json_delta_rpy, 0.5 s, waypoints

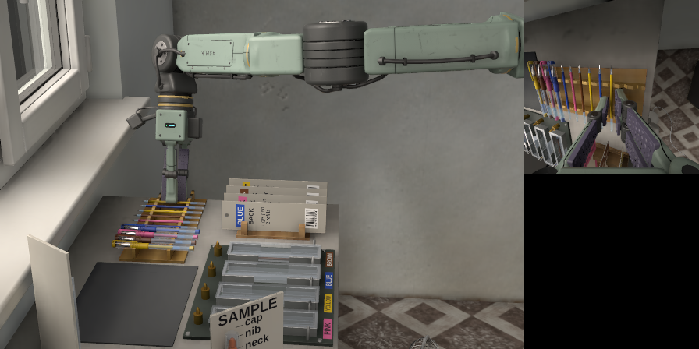R 860 70 30, -7 34 -94, 19 -92 -34, 10. Base. Camera 314 1298 633, 27 -88 -39, -96 -30 0

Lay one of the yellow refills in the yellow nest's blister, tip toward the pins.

{"arm": {"position": {"x": -0.2, "y": 1.0, "z": -1.6}, "grip": 0.00}}
